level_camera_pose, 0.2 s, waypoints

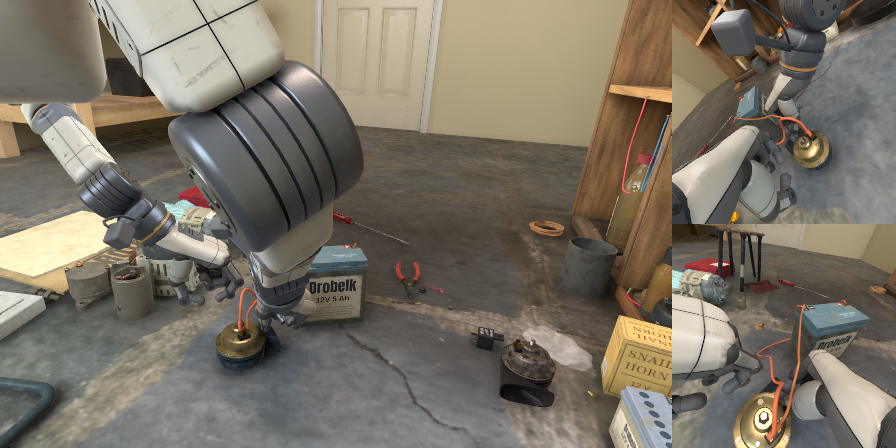R -104 396 542, -43 89 16, 48 7 88, 0, tips 9 51 120, 18 47 124, 6 46 61, -10 44 54, -22 42 50. L -184 360 542, 5 100 2, -95 5 -32, 5, tips 18 -33 107, 18 -62 108, 7 -44 74, -10 -40 66, -21 -39 59. Camera 441, 1 37 93, 100 -4 0
R474599385457589516548507588000t500500500i500500500m500500500r500500500l500500500 L454590385505600502405505468005t500500500i500500500m500500500r500500500l500500500

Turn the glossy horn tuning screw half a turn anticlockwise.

R474601385457589515548508588000t505502499i502495498m500498505r500498504l501499502 L453589386505600502405505469005t499500500r500500499
